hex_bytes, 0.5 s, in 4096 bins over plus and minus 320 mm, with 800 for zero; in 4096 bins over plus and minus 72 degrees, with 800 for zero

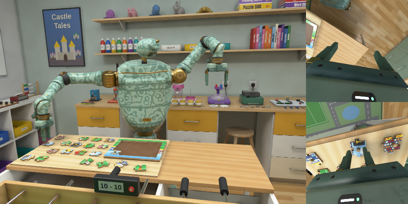R -670 501 1341, 0 100 -1, 19 1 98, 34. L 385 196 1409, 0 100 0, 99 0 15, 110. Base. Camera 555, -1 21 98, 100 2 0

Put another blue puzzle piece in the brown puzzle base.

7DF81286E800800800AFD800800800800800800000800800800
